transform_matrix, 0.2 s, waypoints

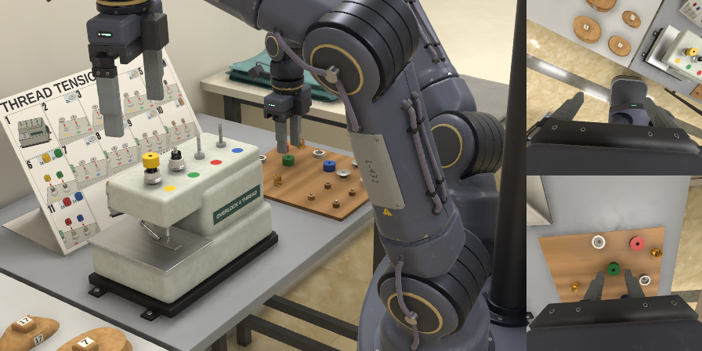R 443 -536 55, 0 0 -100, -34 -94 0, 37. L 424 221 430, 0 0 -100, 0 -100 0, 110. Base. Camera -12 1118 808, 27 -86 -43, -96 -28 -3
right matrix: 0.940 -0.341 0.000 0.443 -0.341 -0.940 0.003 -0.536 -0.001 -0.003 -1.000 0.055; gripper: 0.037
left matrix: 1.000 0.000 -0.002 0.424 0.000 -1.000 0.001 0.221 -0.002 -0.001 -1.000 0.430; gripper: 0.110
base: 0.000 0.000 0.000

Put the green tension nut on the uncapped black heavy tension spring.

right matrix: 0.938 -0.348 0.002 0.443 -0.348 -0.938 -0.003 -0.535 0.003 0.002 -1.000 0.050
left matrix: 1.000 0.000 -0.001 0.424 0.000 -1.000 0.000 0.222 -0.001 0.000 -1.000 0.430
base: 0.000 0.001 0.000
